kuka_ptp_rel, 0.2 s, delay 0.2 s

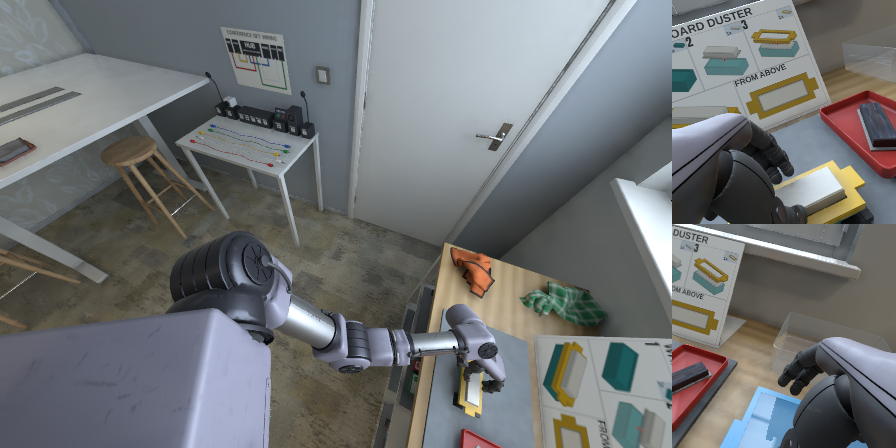R joints -23 3 131 -4 -65 45, 376 -280 159, 23 32 -92, 82 -57 1, 68, tips 15 5 124, 24 88 125, 5 88 125, -11 41 66, -27 38 60. L joints 25 -10 68 28 -66 -29, 580 55 73, -13 -32 -94, -84 53 -7, 31, tips 17 -24 124, 22 -69 125, 5 -70 125, -12 -41 58, -27 -39 53. Torso joints 524. Base. Camera 170 74 870, 8 61 -79, 99 -13 0

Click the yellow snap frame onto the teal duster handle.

R: PTP_REL {A1 -0.24, A2 0.12, A3 0.12, A4 0.03, A5 0.06, A6 0.09}
R: GRIP(67.4)
L: PTP_REL {A1 4.03, A2 1.18, A3 -1.07, A4 0.08, A5 -3.56, A6 2.92}
L: GRIP(57.2)
L: SET_thumb({thumb_x -0.2, thumb_y 7.8, thumb_z 0.0})
L: SET_index({index_x 0.3, index_y -7.7, index_z 0.0})
L: SET_middle({middle_x 0.0, middle_y -7.8, middle_z 0.0})
L: SET_ring({ring_x 0.0, ring_y 0.3, ring_z 3.6})
L: SET_little({little_x 0.0, little_y 0.0, little_z 2.0})
